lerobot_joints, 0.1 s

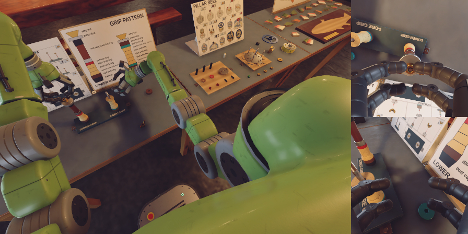R joints 5 22 52 22 86 -92 41, 708 -47 894, 34 80 -50, 92 -39 -1, 52, tips 18 -34 133, 18 34 133, -18 34 133, -18 -34 134. L joints -5 44 62 8 62 -151 -9, 645 152 1000, 0 1 -100, -23 97 1, 8, tips 18 12 130, 18 -11 130, -18 -12 130, -18 12 131. Torso joints 614. Base. Camera 97 -37 1447, 46 -27 -85, -51 -86 0
{"right_j1.pos": 5.3, "right_j2.pos": 21.8, "right_j3.pos": 51.6, "right_j4.pos": 21.8, "right_j5.pos": 85.6, "right_j6.pos": -92.4, "right_j7.pos": 41.3, "right_grip.pos": 41, "right_thumb_x.pos": 18.4, "right_thumb_y.pos": -34.1, "right_thumb_z.pos": 133.2, "right_index_x.pos": 18.4, "right_index_y.pos": 33.9, "right_index_z.pos": 133.2, "right_middle_x.pos": -18.4, "right_middle_y.pos": 33.9, "right_middle_z.pos": 133.3, "right_ring_x.pos": -18.4, "right_ring_y.pos": -34.0, "right_ring_z.pos": 133.5, "left_j1.pos": -4.8, "left_j2.pos": 44.2, "left_j3.pos": 62.3, "left_j4.pos": 7.7, "left_j5.pos": 62.3, "left_j6.pos": -151.2, "left_j7.pos": -9.1, "left_grip.pos": 6, "left_thumb_x.pos": 18.4, "left_thumb_y.pos": 12.2, "left_thumb_z.pos": 130.3, "left_index_x.pos": 18.4, "left_index_y.pos": -11.4, "left_index_z.pos": 130.3, "left_middle_x.pos": -18.4, "left_middle_y.pos": -11.8, "left_middle_z.pos": 130.4, "left_ring_x.pos": -18.4, "left_ring_y.pos": 11.8, "left_ring_z.pos": 130.5, "t1.pos": 614.3, "forward.pos": 0.0, "left.pos": 0.0, "turn_left.pos": 0.0}

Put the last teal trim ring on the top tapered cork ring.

{"right_j1.pos": 2.3, "right_j2.pos": 10.2, "right_j3.pos": 58.5, "right_j4.pos": 28.6, "right_j5.pos": 70.9, "right_j6.pos": -72.7, "right_j7.pos": 48.0, "right_grip.pos": 41, "right_thumb_x.pos": 18.4, "right_thumb_y.pos": -34.1, "right_thumb_z.pos": 133.2, "right_index_x.pos": 18.4, "right_index_y.pos": 33.6, "right_index_z.pos": 132.7, "right_middle_x.pos": -18.4, "right_middle_y.pos": 33.6, "right_middle_z.pos": 133.2, "right_ring_x.pos": -18.4, "right_ring_y.pos": -34.0, "right_ring_z.pos": 133.6, "left_j1.pos": -4.7, "left_j2.pos": 44.4, "left_j3.pos": 62.3, "left_j4.pos": 7.8, "left_j5.pos": 62.8, "left_j6.pos": -151.5, "left_j7.pos": 20.7, "left_grip.pos": 6, "left_thumb_x.pos": 18.4, "left_thumb_y.pos": 12.1, "left_thumb_z.pos": 130.3, "left_index_x.pos": 18.4, "left_index_y.pos": -11.6, "left_index_z.pos": 130.3, "left_middle_x.pos": -18.4, "left_middle_y.pos": -11.4, "left_middle_z.pos": 130.5, "left_ring_x.pos": -18.4, "left_ring_y.pos": 11.5, "left_ring_z.pos": 130.4, "t1.pos": 613.4, "forward.pos": -0.2, "left.pos": 0.0, "turn_left.pos": 0.0}
